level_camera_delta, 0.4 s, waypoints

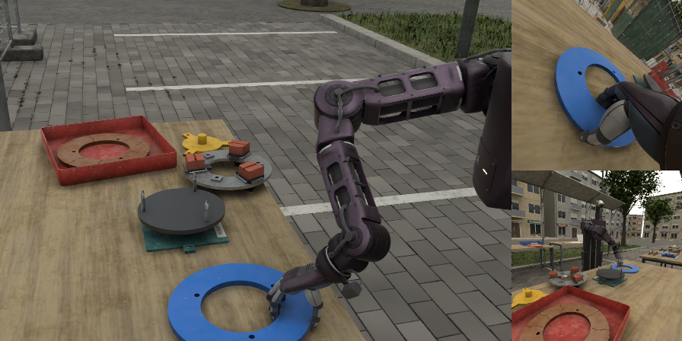R 95 639 760, -2 100 0, -97 -2 26, 53, tips 13 7 105, 17 72 105, 3 73 105, -11 75 102, -23 70 92. Base. Camera 651, 2 42 91, 100 -4 0

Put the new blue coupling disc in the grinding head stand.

R499496500501501502485t504548482i500473495m501483497r500493500l500498500 B500500500
